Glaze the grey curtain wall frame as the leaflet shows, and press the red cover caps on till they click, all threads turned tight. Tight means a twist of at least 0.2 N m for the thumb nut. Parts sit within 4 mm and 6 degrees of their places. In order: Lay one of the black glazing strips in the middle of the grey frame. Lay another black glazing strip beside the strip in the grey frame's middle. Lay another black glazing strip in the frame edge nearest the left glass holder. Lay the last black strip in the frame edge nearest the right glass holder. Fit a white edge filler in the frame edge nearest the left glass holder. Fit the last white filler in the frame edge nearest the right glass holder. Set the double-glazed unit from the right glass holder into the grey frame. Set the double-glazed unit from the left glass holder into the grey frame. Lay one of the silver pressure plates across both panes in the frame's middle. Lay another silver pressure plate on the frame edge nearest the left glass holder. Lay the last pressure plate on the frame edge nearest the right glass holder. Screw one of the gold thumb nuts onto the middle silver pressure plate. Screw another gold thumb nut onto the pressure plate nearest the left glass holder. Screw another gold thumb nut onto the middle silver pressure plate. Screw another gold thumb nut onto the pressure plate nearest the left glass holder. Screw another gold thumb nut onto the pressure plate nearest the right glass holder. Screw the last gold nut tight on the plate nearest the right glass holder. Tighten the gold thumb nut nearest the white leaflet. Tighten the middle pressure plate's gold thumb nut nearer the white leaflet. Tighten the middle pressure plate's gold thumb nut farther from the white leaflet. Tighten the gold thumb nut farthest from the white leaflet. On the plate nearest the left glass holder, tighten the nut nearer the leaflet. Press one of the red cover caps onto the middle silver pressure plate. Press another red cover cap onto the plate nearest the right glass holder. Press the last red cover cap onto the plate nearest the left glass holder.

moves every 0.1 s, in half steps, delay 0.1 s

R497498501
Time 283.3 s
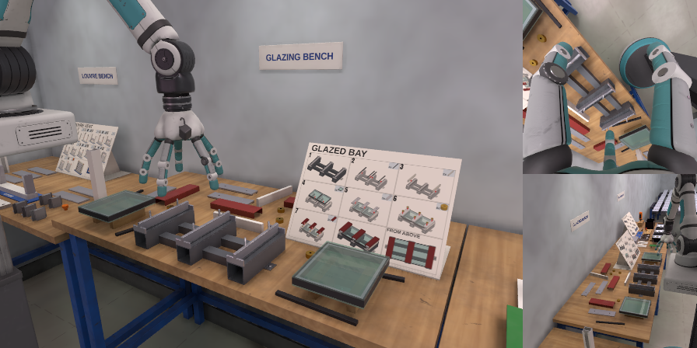C517 R455562445500600500418500557158t500410647i585472647m553573647r447573647l415472647e388424462

Ri502499499l498499499
Ri510497495l490497495
Ri519494489l481494489
Ri518494489l482494489
Ri516495489l484495489
Ri513496490l487496490
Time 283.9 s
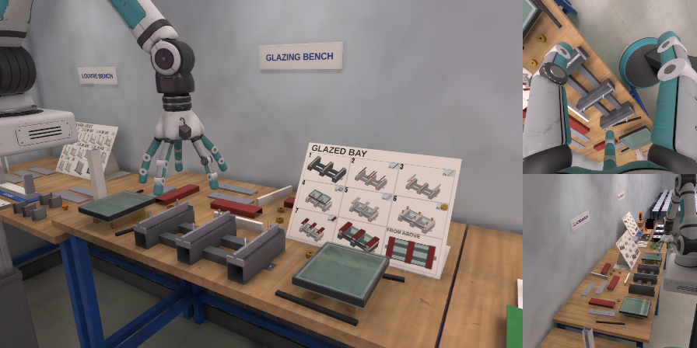C517 R455562445500600500418500557158t500410647i600467639m553573647r447573647l400467639e388424462

hold
hold
R500502500
R500516500t500504500m498497500r502497500
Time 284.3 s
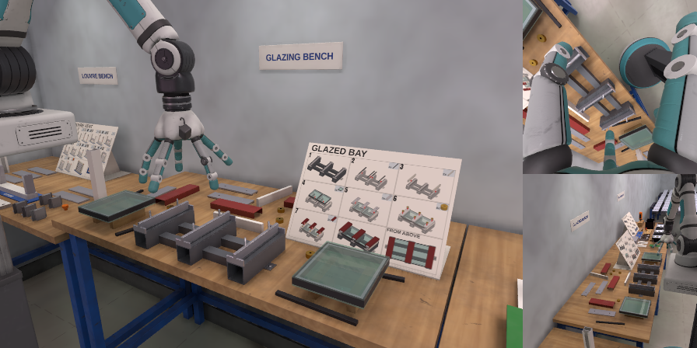C517 R455562445500600500418500557158t500410647i613463629m553573647r447573647l387463629e388424462

R498532499t500507500m496494500r504494500
R498538499t500510500m494492500r506492500
R497536501t500511500m494491500r506491500
R499522502t500509500m494491500r506491500
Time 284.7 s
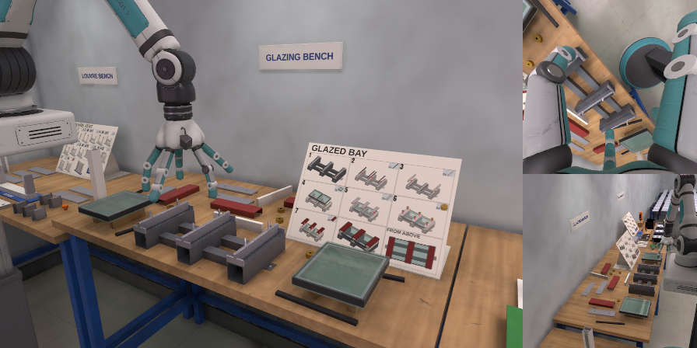C517 R455567445500600500418500557150t500417647i613463629m549567647r451567647l387463629e392427461

Rt500507500m494491500r506491500
Rt500505500m493491500r507491500
Rt500505500m493491500r507491500
Rt500506500m493491500r507491500
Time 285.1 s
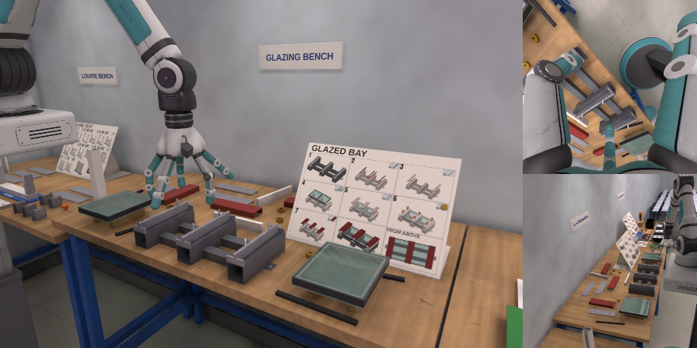C517 R455570445500600500418500557126t500427647i613463629m541556647r459556647l387463629e394428461

Rt500507500m493491500r507491500
Rt500508500m493491500r507491500
R497498501t500508500m493491500r507491500
Rt500509500m493490500r507490500
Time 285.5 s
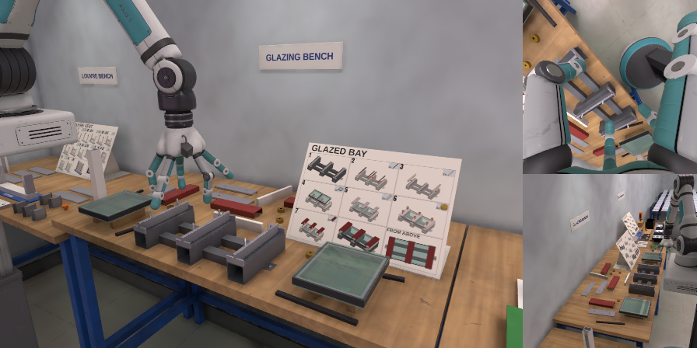C517 R455570445500600500418500557103t500435647i613463629m533546647r467546647l387463629e394428461

Rt500509500m493490497r507490497
R498498499t500508500m493490493r507490493
Rt500509500m493490489r507490489
Rt500510499m494491488r506491488
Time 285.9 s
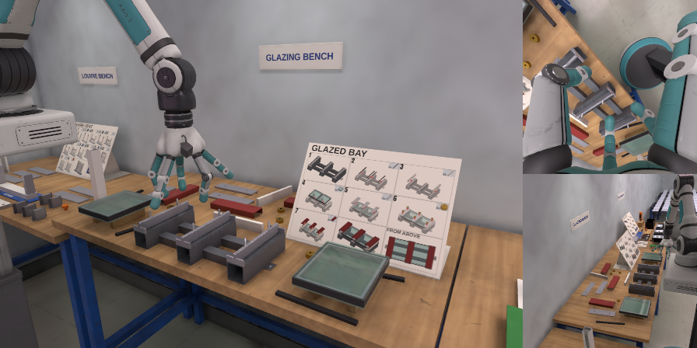C517 R455570445500600500418500557077t500446647i613463629m525534644r475534644l387463629e394428461

Rt500511496m494492492r506492492 B499495501
Rt500512492m494492496r506492496 B497485502
Rt500511490m494491499r506491499 B494474503
Rt500510489m497495499r503495499 B492466505
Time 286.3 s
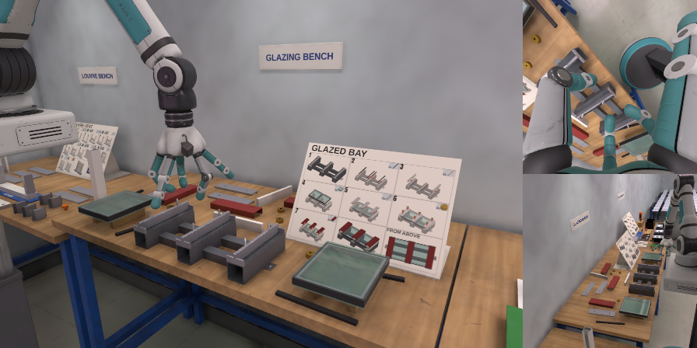C517 R456570444500600500418500557051t500459643i613463629m517524633r483524633l387463629e396428459

Rt500510493m497495500r503495500 B490459506
Rt500509496m498497500r502497500 B489453506
Rt500508499m498498500r502498500 B489450507
Rt500506500 B489451507
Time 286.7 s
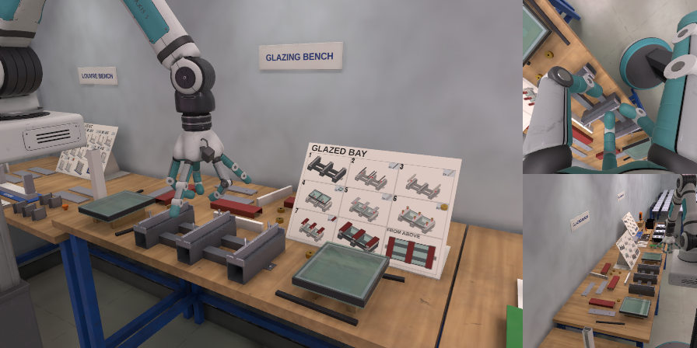C517 R469570433500600500417500556032t500471633i613463629m513518633r487518633l387463629e407428447

Rt500505500 B490453507
Rt500502499i499500501m499498499r501498499l501500501 B490457506
Rt500505497i496501503m497495497r503495497l504501503 B492464505
Rt500501499i499500500m499499499r501499499l501500500 B494472504
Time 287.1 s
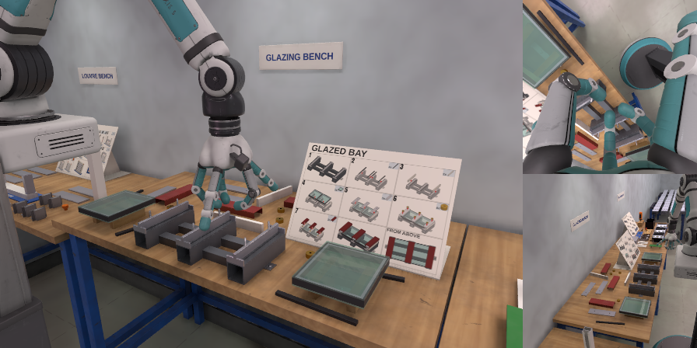C517 R484570420500600500416500554026t500478633i613463629m512517633r488517633l387463629e422428433

Rt500501501i501500499m501501501r499501501l499500499 B496482503
B498492501
Rm501502501r499502501
hold
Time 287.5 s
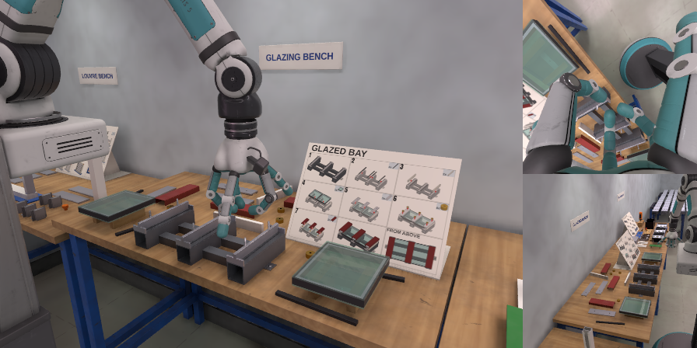C517 R490570414500600500416500554023t500479632i613463629m512516632r488516632l387463629e428427427

hold
hold
hold
hold
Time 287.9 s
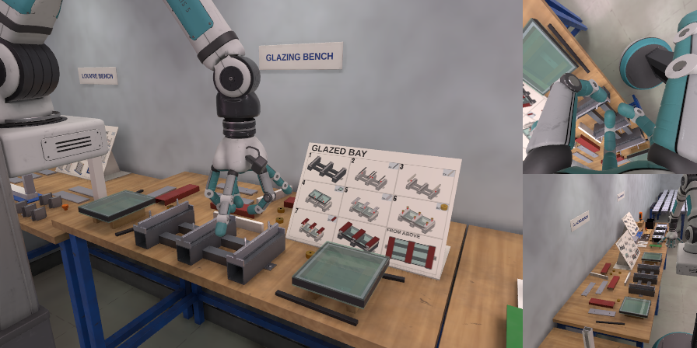C517 R490570415500600500416500554025t500479633i613463629m512516633r488516633l387463629e428428428

R497498501
hold
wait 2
R498504499e500506500
R498516499e500518500
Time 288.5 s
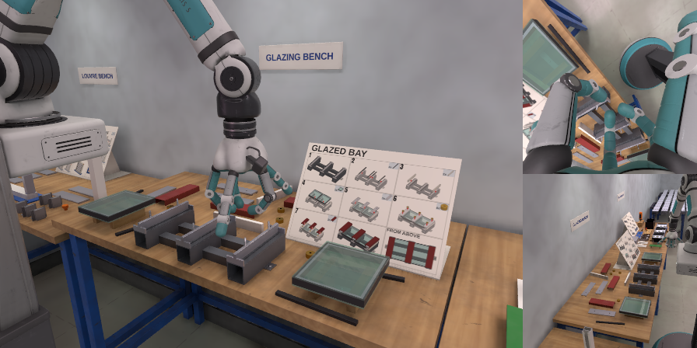C517 R490570415500600500416500554025t500479633i613463629m512516633r488516633l387463629e428428427

R497532501e500532500
R499542502e503542499
R499552502e507548499
R498550499e505548498
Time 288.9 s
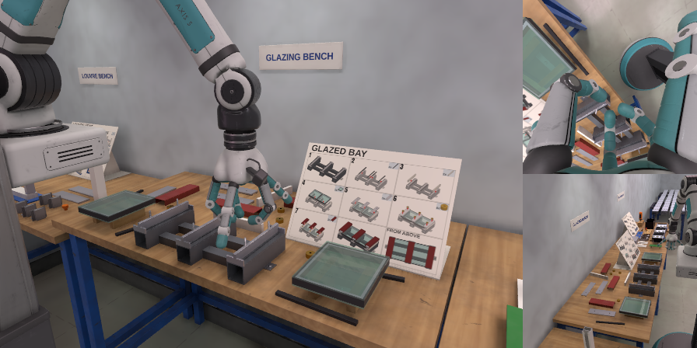C517 R490577415500600500416500554025t500479633i613463629m512516633r488516633l387463629e428434427

R497544501e500544500
R497538501e497542501
R497542501e500542500
R498542499e500542500
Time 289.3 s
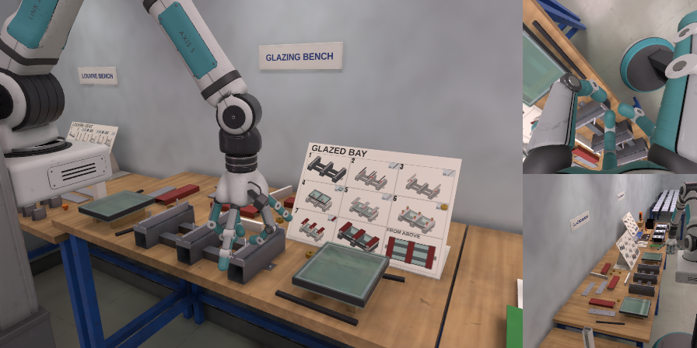C517 R490587415500600500416500554025t500479633i613463629m512516633r488516633l387463629e429444427

R498540499e500542500
R500538500e497540501
R497540501e500542500
R497540501e500542500
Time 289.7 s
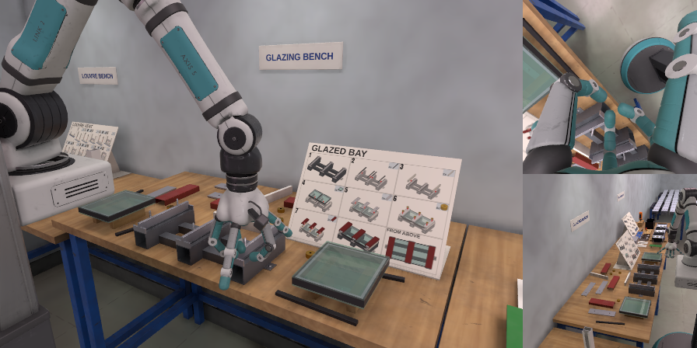C517 R490596415500600500416500554025t500479633i613463629m512516633r488516633l387463629e429453427

R497536501e497540501
R500528500e492536503
R499514502e493522501
hold
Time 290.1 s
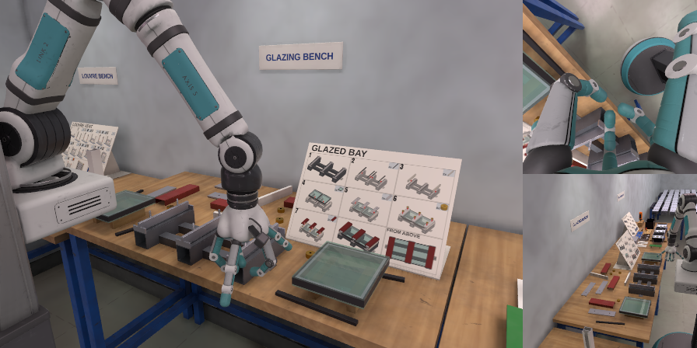C517 R490604415500600500416500554025t500479633i613463629m512516633r488516633l387463629e428461427

hold
R498500499
hold
hold
R487502496500502500500
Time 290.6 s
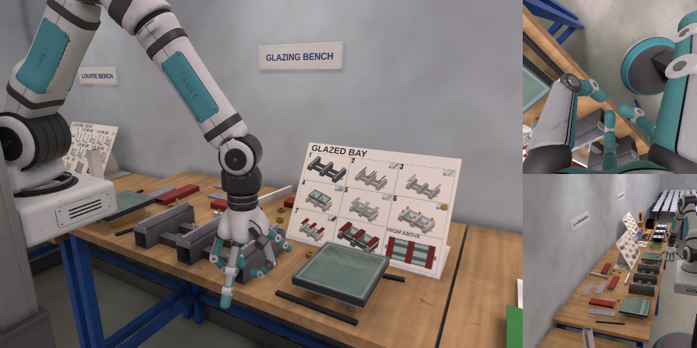C517 R490604415500600500416500554025t500479633i613463629m512516633r488516633l387463629e428462427

R468506488499508502500
R460526487497522505500
R463556488493540510500
R475568492493538510500
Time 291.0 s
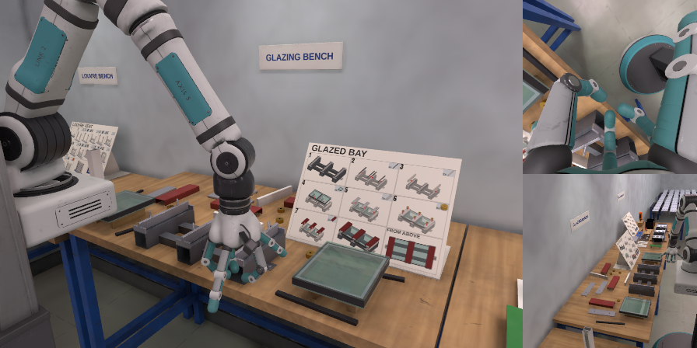C517 R484607413498600499420499560025t500479633i613463629m512516633r488516633l387463629e427462426

R489562495495522506500
R495540497499508502500
R496516498500502500500
hold
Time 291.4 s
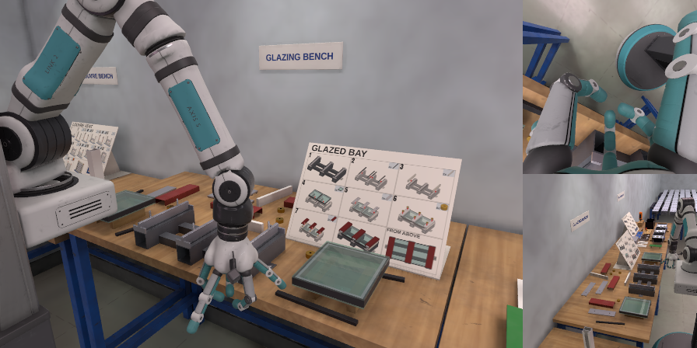C517 R481620411493600497433497574025t500480633i613463629m512516633r488516633l387463629e436469425

hold
R498500504
R503510508500502500500
R507522513500506500500
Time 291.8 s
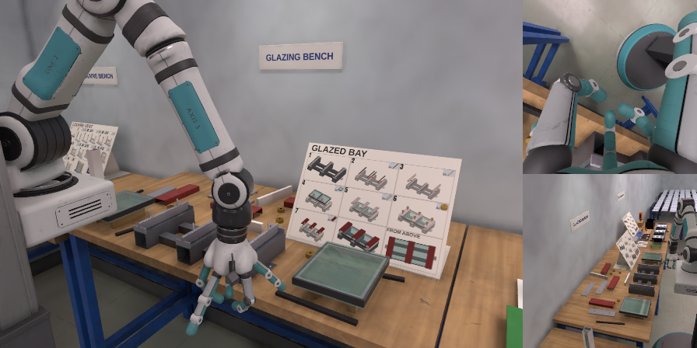C517 R481620411493600497433497574025t500480633i613463629m512516633r488516633l387463629e436469424

R519526516
R526522515
R518514509
R503508504
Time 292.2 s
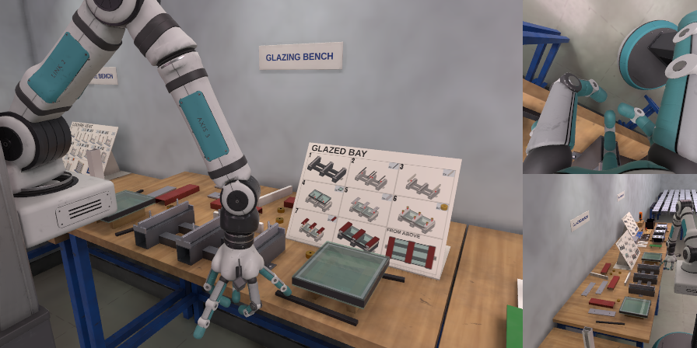C517 R485625414492600497435497576025t500480633i613463629m512516633r488516633l387463629e441473425

R482504509
R465502516l502501502
R455500522l503501503
R450500524l504501504
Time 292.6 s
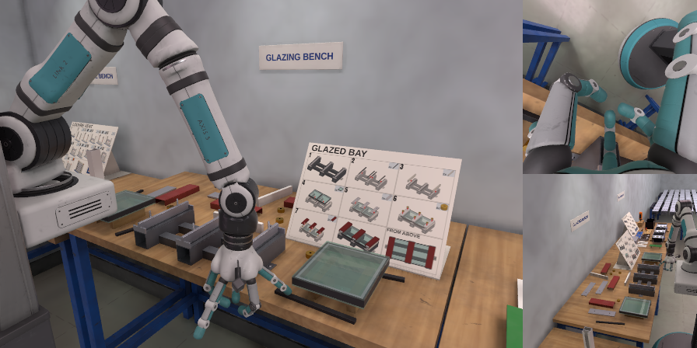C517 R483626416493600497435498576025t500479633i613463629m512516633r488516633l385462626e441473426

R449500526l505502505
R450500524
R456500521
R464502518l505503505
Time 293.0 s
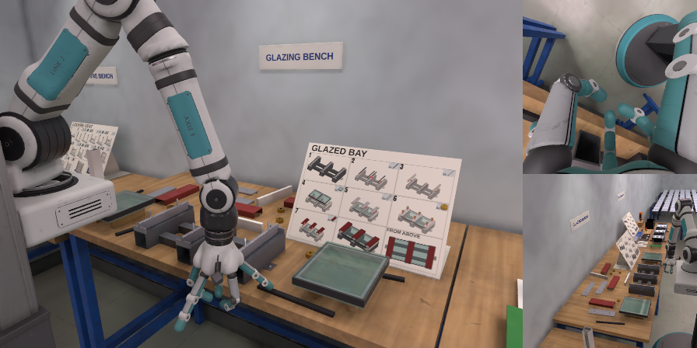C517 R472626422494600497435498576025t500479633i613463629m512516633r488516633l385462627e438469429

R479500510l505503505
R492500503
Rl506503505
hold
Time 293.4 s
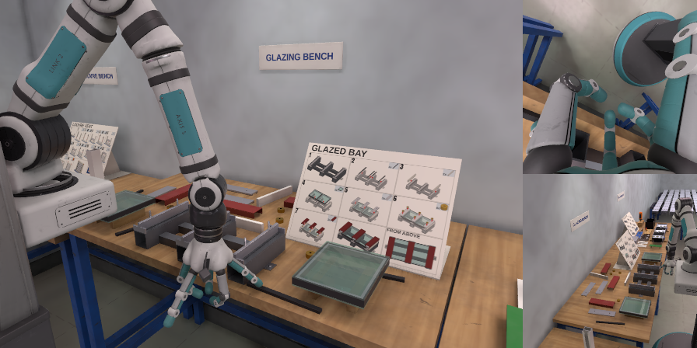C517 R468626424494600497435498576025t500480633i613463629m512516633r488516633l386463628e436468430

Rl506502505
R492496498l505502505
R479486492l504501504
R472472488l505502505
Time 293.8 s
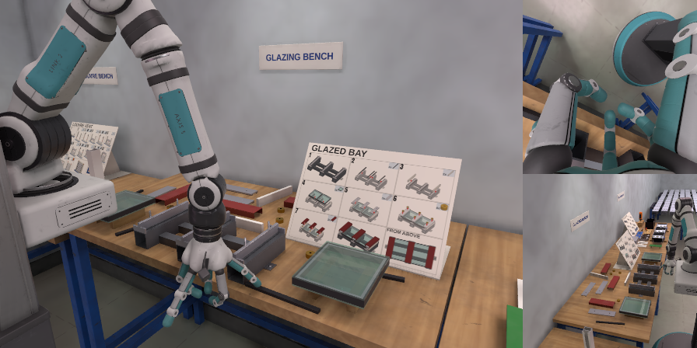C517 R467625424494600497435498576025t500479633i613463629m512516633r488516633l388464630e436468430

R479456489l502501502
R503454486498510499500l498499498
R544464475497534496500l496498496
R578478469497558496500
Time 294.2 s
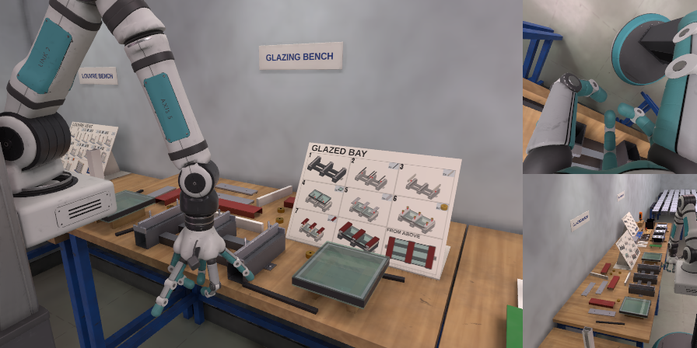C517 R465617421494600497440499580025t500480633i613463629m512517633r488517633l390465632e428462430

R595490471497576496500
R595498489498588495500
R589498515499590493500
R578498541499588493500
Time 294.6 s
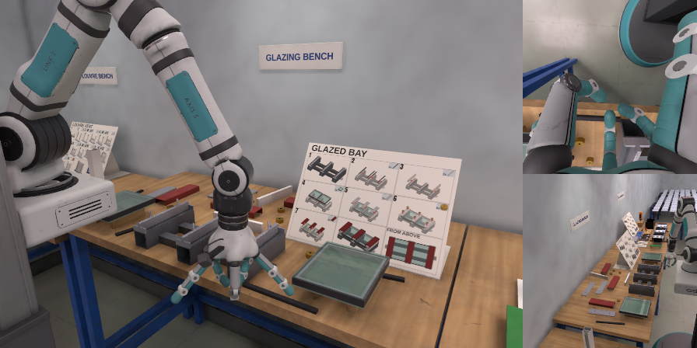C517 R485615417496600499493501600025t500480633i613463629m512517633r488517633l387463629e433466427

R567502562499586493500
R557510566500574496500
R541518552502552496500
R522520531502530496500
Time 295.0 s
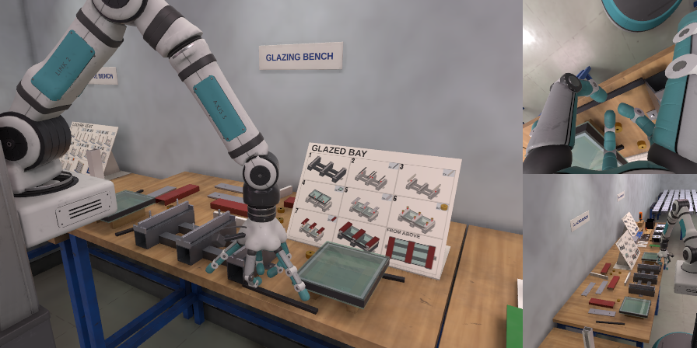C517 R499617429499600499549501587025t500480633i613463629m512517633r488517633l387463629e440471432

R507510513
hold
R498498499500500500500
hold
